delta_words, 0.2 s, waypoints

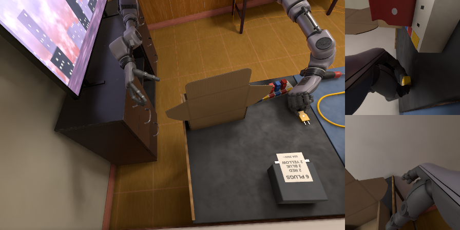R -197 516 454, 77 53 -37, -41 -3 -91, 96, tips 15 -12 123, 26 105 124, 5 106 125, -16 106 122, -40 102 103. L 378 683 377, 9 64 -76, 95 17 26, 5, tips 14 -32 124, 22 -60 125, 5 -44 72, -11 -40 64, -27 -38 58. Base. Camera 700, -17 83 53, 98 20 0

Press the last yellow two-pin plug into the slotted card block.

Rt500500500i500500500r500500500 L close 5t504478492i498523490m500500497r500500497l500500498 B500500500
